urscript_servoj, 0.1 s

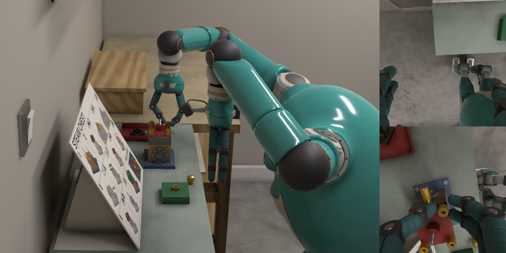R joints 126 77 -72 113 111 -98 -109, 456 -196 117, -1 -1 -100, -100 8 1, 15, tips 0 -17 145, 12 15 147, -12 14 147. L joints 142 106 -67 125 -48 113 -30, 316 309 220, 0 -1 -100, 0 -100 1, 126, tips 0 75 145, 12 -74 147, -12 -74 147. Torso joints 352. Camera 350 1574 792, 2 -93 -36, -100 -4 4
servoj([2.2032, 1.3423, -1.2533, 1.9642, 1.9366, -1.7166, -1.9059]) # right
rq_move(224) # right
set_thumb([0.000, -0.017, 0.145]) # right
set_index([0.012, 0.015, 0.147]) # right
set_middle([-0.012, 0.014, 0.147]) # right
servoj([2.4868, 1.8511, -1.1733, 2.1830, -0.8457, 1.9776, -0.5193]) # left
rq_move(0) # left
set_thumb([0.000, 0.075, 0.145]) # left
set_index([0.012, -0.074, 0.147]) # left
set_middle([-0.012, -0.074, 0.147]) # left
set_torso([0.352])

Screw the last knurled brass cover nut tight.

rq_move(239) # right
set_thumb([0.000, -0.013, 0.145]) # right
set_index([0.012, 0.010, 0.147]) # right
set_middle([-0.012, 0.011, 0.147]) # right
